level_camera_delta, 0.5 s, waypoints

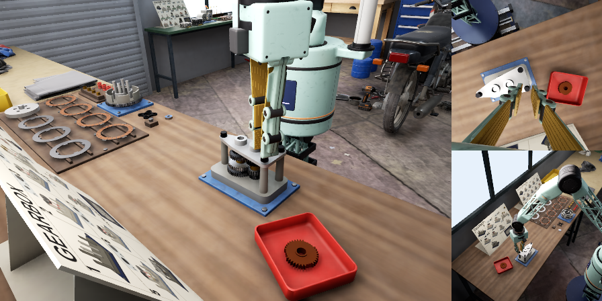R 66 278 508, 0 100 0, 33 0 -94, 25. Base. Camera 1245, -2 50 86, 100 3 0

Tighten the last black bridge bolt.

R499517499500425500475 B500500500
